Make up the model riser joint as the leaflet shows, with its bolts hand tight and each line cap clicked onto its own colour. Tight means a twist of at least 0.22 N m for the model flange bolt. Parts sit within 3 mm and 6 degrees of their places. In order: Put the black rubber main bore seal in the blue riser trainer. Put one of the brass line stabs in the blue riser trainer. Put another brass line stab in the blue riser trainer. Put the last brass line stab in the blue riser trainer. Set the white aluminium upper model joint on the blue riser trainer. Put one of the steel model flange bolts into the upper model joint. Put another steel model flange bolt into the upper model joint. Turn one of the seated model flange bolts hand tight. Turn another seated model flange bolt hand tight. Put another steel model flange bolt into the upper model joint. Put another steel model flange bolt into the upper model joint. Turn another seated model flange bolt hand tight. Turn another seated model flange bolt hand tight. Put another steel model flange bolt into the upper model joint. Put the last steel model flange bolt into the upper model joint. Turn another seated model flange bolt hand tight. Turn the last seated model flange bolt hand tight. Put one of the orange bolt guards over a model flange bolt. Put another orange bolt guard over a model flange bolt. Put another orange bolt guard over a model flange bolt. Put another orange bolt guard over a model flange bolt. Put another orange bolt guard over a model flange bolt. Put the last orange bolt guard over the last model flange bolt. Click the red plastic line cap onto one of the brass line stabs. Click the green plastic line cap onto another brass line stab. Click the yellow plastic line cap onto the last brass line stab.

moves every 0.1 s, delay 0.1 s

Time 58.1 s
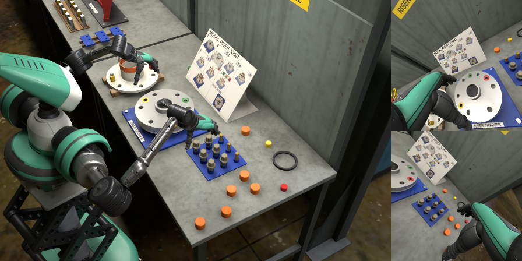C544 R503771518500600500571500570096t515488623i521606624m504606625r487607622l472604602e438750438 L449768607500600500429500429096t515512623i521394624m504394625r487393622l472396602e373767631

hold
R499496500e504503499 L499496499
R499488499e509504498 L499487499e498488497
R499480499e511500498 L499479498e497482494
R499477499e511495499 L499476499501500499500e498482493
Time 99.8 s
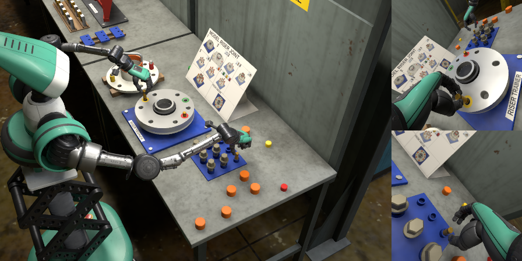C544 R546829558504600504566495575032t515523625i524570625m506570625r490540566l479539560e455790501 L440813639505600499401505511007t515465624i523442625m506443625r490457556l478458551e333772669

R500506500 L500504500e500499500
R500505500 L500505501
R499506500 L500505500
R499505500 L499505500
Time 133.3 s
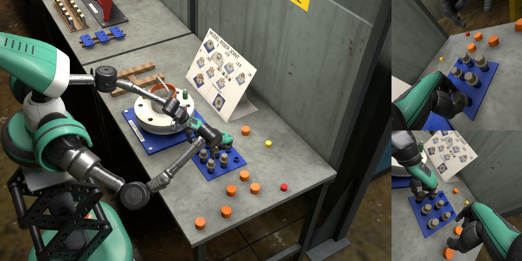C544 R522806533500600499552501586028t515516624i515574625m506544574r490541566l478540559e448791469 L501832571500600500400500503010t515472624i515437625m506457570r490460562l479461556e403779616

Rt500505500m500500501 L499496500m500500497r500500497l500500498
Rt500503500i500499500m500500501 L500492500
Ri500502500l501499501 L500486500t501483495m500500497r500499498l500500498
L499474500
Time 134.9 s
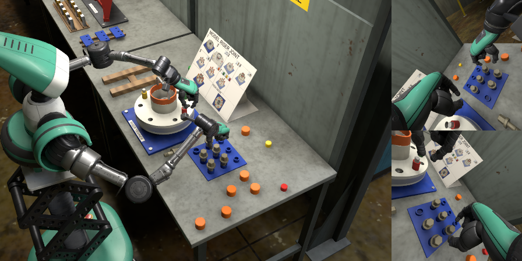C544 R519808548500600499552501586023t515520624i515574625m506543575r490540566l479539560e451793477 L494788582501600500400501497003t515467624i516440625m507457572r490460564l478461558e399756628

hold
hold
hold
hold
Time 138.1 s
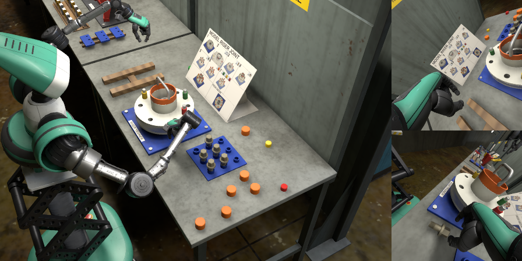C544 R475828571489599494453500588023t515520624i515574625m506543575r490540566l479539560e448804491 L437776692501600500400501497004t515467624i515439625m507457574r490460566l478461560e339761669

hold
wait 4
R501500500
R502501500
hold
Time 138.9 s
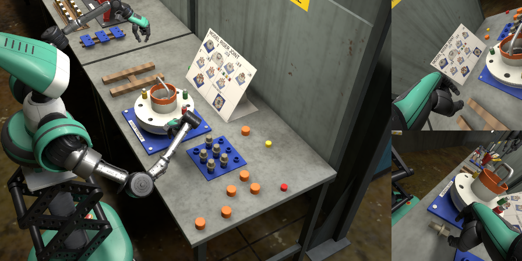C544 R476828571489599494453500588023t515520624i515574625m506543575r490540566l479539560e448804491 L437777692501600500400501497004t515467624i515439625m507457574r490460566l478461560e339761669

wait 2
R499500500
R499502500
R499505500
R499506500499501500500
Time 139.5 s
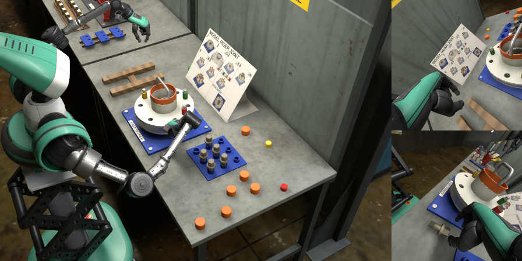C544 R476829571489599494453500588023t515520624i515574625m506543575r490540566l479539560e448804491 L437777692501600500400501497004t515467624i515439625m507457574r490460566l478461560e339761669

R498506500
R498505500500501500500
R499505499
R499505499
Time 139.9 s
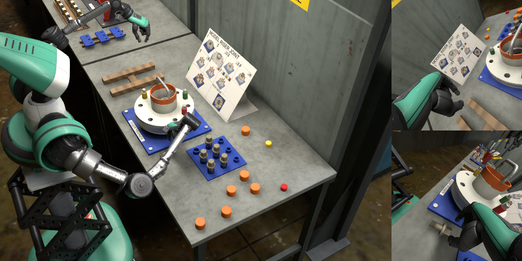C544 R475832571488599493454501589023t515520624i515574625m506543575r490540566l479539560e447805491 L437777692501600500400501497004t515467624i515439625m507457574r490460566l478461560e339761669

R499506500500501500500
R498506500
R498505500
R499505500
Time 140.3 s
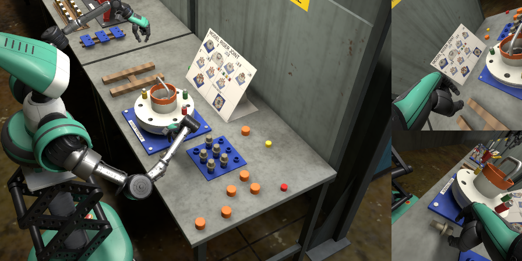C544 R475834571488599494455500589023t515520624i515574625m506543575r490540566l479539560e446806490 L437777692501600500400501497004t515467624i515439625m507457574r490460566l478461560e339761669

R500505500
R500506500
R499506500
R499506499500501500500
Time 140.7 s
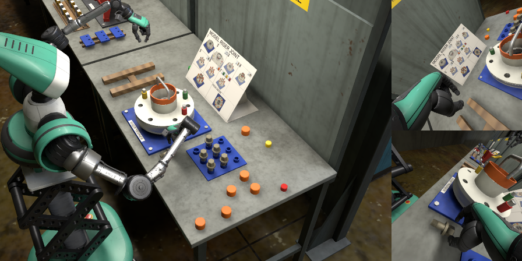C544 R475836571488599494455500589023t515520624i515574625m506543575r490540566l479539560e446807490 L437777692501600500400501497004t515467624i515439625m507457574r490460566l478461560e339761669

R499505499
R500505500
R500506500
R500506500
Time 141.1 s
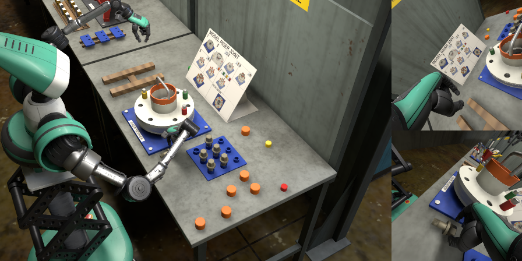C544 R474839571488599494455500590023t515520624i515574625m506543575r490540566l479539560e445808489 L437777692501600500400501497004t515467624i515439625m507457574r490460566l478461560e339761669

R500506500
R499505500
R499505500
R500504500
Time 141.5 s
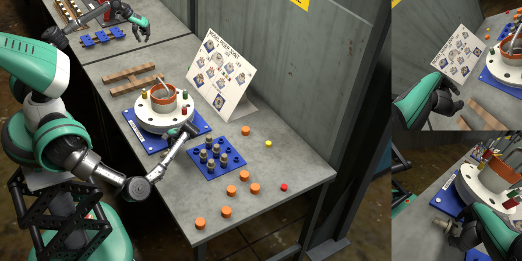C544 R474841571488599494456500590023t515520624i515574625m506543575r490540566l479539560e445809489 L437777692501600500400501497004t515467624i515439625m507457574r490460566l478461560e339761669

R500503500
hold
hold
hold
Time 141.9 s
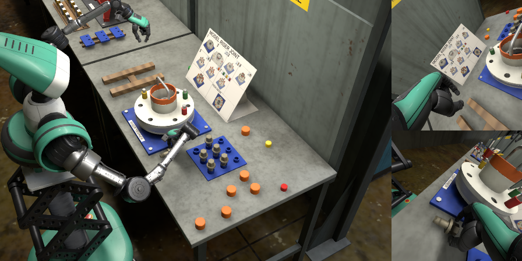C544 R474843571488599494455500590023t515520624i515574625m506543575r490540566l479539560e444809489 L437777692501600500400501497004t515467624i515439625m507457574r490460566l478461560e339761669

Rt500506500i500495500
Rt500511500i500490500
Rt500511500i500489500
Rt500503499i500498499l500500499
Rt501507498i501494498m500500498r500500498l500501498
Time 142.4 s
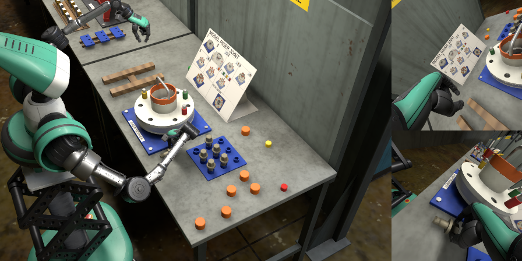C544 R474843571488599494455500590012t515528625i515566626m506543574r490540566l479539560e444809489 L437777692501600500400501497004t515467624i515439625m507457574r490460566l478461560e339761669

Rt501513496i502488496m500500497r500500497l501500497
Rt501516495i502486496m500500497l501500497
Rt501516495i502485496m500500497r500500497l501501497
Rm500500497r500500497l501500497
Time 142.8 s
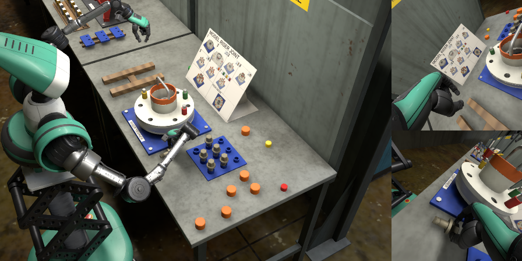C544 R474843571488599494455500590010t515529624i516565625m506544572r490540563l479539557e444809489 L437777692501600500400501497004t515467624i515439625m507457574r490460566l478461560e339761669

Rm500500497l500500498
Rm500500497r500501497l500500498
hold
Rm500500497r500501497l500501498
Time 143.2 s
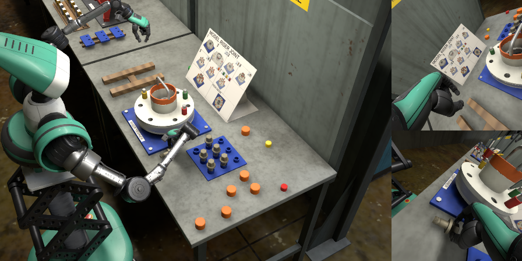C544 R474843571488599494455500590010t515530624i516565625m506544568r490541560l479540554e444809489 L437777692501600500400501497004t515467624i515439625m507457574r490460566l478461560e339761669

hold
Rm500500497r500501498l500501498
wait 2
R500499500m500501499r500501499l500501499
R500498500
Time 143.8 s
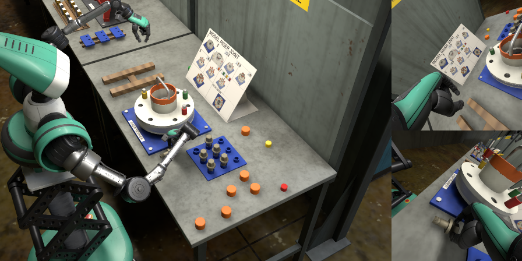C544 R474843571488599494455500590010t515530624i516565625m506544564r490542557l478541551e444809489 L437777692501600500400501497004t515467624i515439625m507457574r490460566l478461560e339761669

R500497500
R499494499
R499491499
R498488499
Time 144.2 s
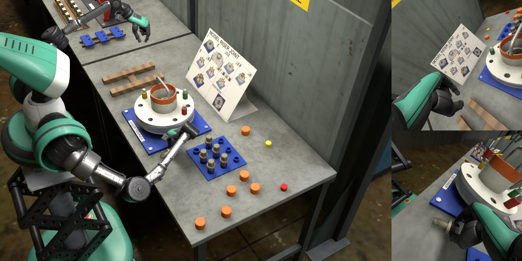C544 R474842571488599494455500590010t515530624i516565625m506545563r490543556l478542551e445809489 L437777692500600500400501497004t515467624i515439625m507457574r490460566l478461560e339761669

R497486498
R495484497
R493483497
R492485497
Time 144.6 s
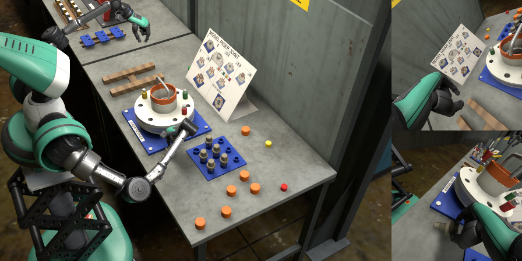C544 R473837570488599494455500590010t515530624i516565625m506545563r490543556l478542551e445808488 L437777692500600500400500497004t515467624i515439625m507457574r490460566l478461560e339761669

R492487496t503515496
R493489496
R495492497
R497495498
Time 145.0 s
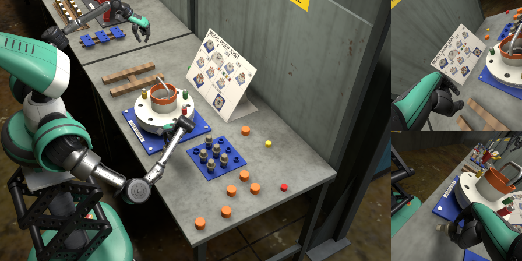C544 R470831568489599494455501590010t515530624i516565625m506545563r490543556l478542551e445807486 L437777692500600500400501497004t515467624i515439625m507457574r490460566l478461560e339761669

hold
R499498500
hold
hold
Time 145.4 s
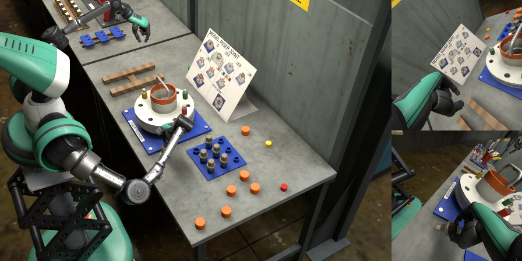C544 R469830568488599494455501589010t515530624i516565625m506545563r490543556l478542551e445807485 L437777692500600500400500497004t515467624i515439625m507457574r490460566l478461560e339761669

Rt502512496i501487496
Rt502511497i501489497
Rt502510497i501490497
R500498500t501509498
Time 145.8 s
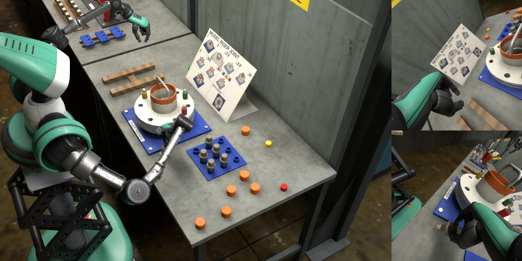C544 R469830568488599494455501589011t516530624i515565625m506545563r490543556l478542551e445807485 L437777692500600500400501497004t515467624i515439625m507457574r490460566l478461560e339761669

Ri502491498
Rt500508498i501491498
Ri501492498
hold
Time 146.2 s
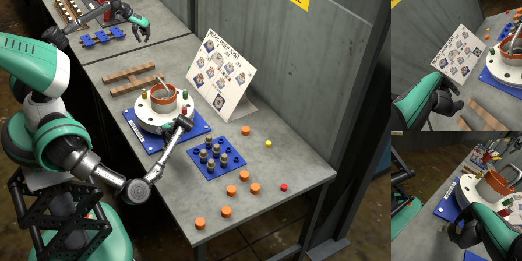C544 R469830568488599494455501589011t516529624i515566625m506545563r490543556l478542551e445807485 L437777692500600500400500497004t515467624i515439625m507457574r490460566l478461560e339761669

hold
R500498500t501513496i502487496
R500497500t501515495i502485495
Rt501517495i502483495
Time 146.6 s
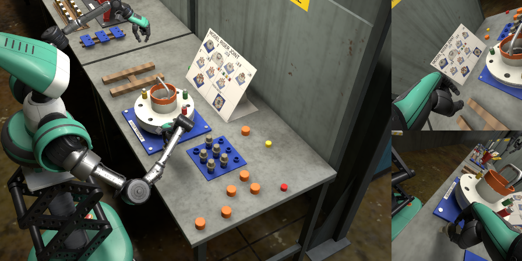C544 R469830568488599494455501589011t516529624i515565625m506545563r490543556l478542551e445807485 L437777692500600500400500497004t515467624i515439625m507457574r490460566l478461560e339761669

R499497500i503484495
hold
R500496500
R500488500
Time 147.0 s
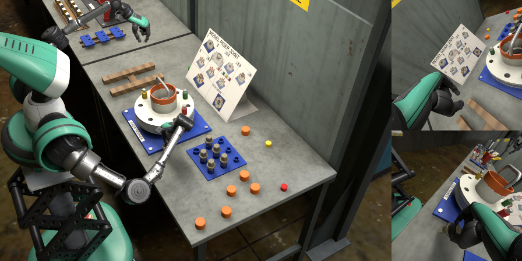C544 R469829568488599494455501589010t516530624i515565625m506545563r490543556l478542551e445807485 L437777692500600500400500497004t515467624i515439625m507457574r490460566l478461560e339761669

R498477502501500500500
R495462507
R491451513501501499500
R487448521501503498500
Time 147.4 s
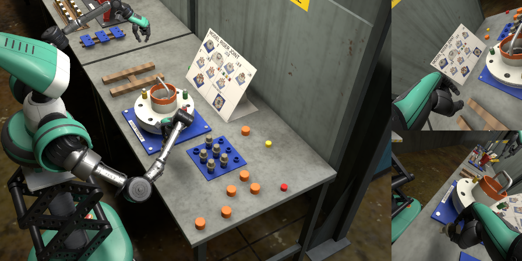C544 R468821569488599494455500589010t516530624i516565625m506545563r490543556l478542551e447804487 L437777692500600500400500497004t515467624i515439625m507457574r490460566l478461560e339761669

R483452528501504498500
R479458534501504498500
R476464538501505497500
R475469542502506497500
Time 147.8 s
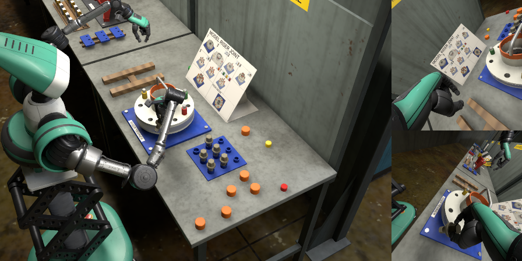C544 R462801581491600496460500592010t516530624i516565625m506545563r490543556l478542551e452798498 L437777692500600500400500497004t515467624i515439625m507457574r490460566l478461560e339761669

R474474544502506496500
R473479546502506495500
R473483548502507495500
R474487550502508495500e496482534
